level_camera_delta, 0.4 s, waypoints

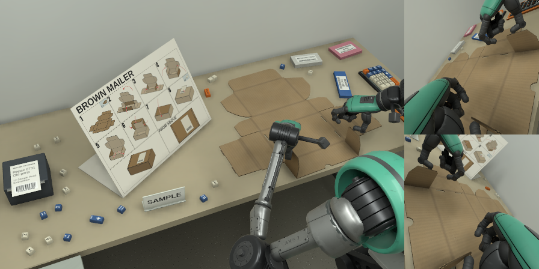R 448 1024 1064, -15 99 6, -91 -16 39, 21, tips 19 25 104, 16 78 107, 6 43 75, -10 41 66, -21 39 60. L 258 1024 978, 4 99 14, -29 15 -95, 22, tips 19 -24 104, 16 -78 107, 6 -44 74, -10 -40 66, -21 -39 60. Base. Camera 1089, 0 70 71, 100 0 0

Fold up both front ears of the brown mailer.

R461540487499505499511t502489504i500500500m500500500r500499500l499500500 L535542522499495500508t501509503i500500500m500500500r500500500l499500500 B500500500
